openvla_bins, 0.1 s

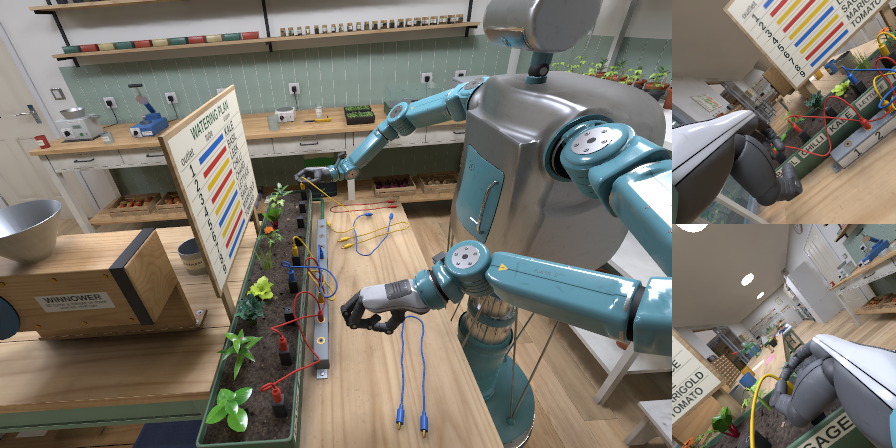R -134 -149 1196, -47 57 -67, -88 -25 41, 0, tips 19 38 105, 20 52 108, 7 45 63. L 52 194 583, -30 81 51, 95 23 19, 12, tips 17 -28 106, 18 -66 108, 7 -43 74. Base. Camera 652, -7 -84 -54

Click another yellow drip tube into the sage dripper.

127 126 127 128 128 128 0 128 128 128 128 128 128 128 128 128 128 128 128 128 128 128 30 128 128 128 128 128 128 128 128 128 128 128 128
